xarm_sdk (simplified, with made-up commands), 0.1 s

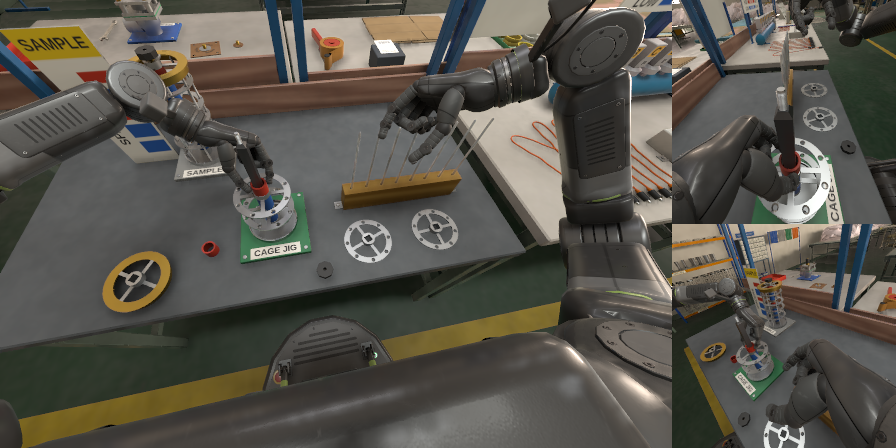R 395 -178 289, -32 61 -72, 89 45 -2, 36, tips 15 12 125, 15 82 125, 6 43 74, -10 40 66, -22 39 60. L 461 80 166, -47 -18 -86, -37 93 0, 20, tips 15 -21 124, 15 -67 126, 6 -45 63, -10 -43 56, -22 -42 51. Base. Head -11 53. Camera 125 -14 539, 48 -11 -87, -19 -98 2
right.set_servo_cartesian([395.2, -177.7, 289.5, -178.5, -44.0, 115.7])
right.set_gripper_position(317)
right.move_thumb(15.2, 11.8, 124.6)
right.move_index(14.9, 81.7, 125.3)
right.move_middle(6.0, 43.5, 73.9)
right.move_ring(-10.1, 40.1, 66.0)
right.move_little(-21.6, 38.7, 59.6)
left.set_servo_cartesian([460.8, 80.1, 166.4, 179.8, -30.2, -158.1])
left.set_gripper_position(176)
left.move_thumb(15.4, -21.2, 124.1)
left.move_index(15.2, -67.3, 125.6)
left.move_middle(6.5, -44.8, 63.1)
left.move_ring(-10.1, -42.7, 56.3)
left.move_little(-22.0, -41.6, 51.3)
base.move(0.0, 0.0, 0.0)
head.move(-10.9, 53.3)

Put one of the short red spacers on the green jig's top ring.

right.set_servo_cartesian([370.5, -202.8, 248.2, -177.7, -42.5, 120.1])
right.set_gripper_position(320)
right.move_thumb(15.3, 11.4, 124.6)
right.move_index(14.9, 82.0, 125.3)
right.move_middle(5.7, 43.6, 73.7)
right.move_ring(-10.2, 40.2, 65.8)
right.move_little(-21.1, 39.2, 59.2)
left.set_servo_cartesian([460.7, 79.8, 168.4, 179.8, -30.1, -158.1])
left.set_gripper_position(207)
left.move_thumb(15.4, -18.2, 124.1)
left.move_index(15.2, -70.3, 125.6)
left.move_middle(6.5, -44.6, 63.1)
left.move_ring(-10.0, -42.6, 56.8)
left.move_little(-21.6, -41.6, 51.3)
base.move(0.0, 0.1, 0.0)
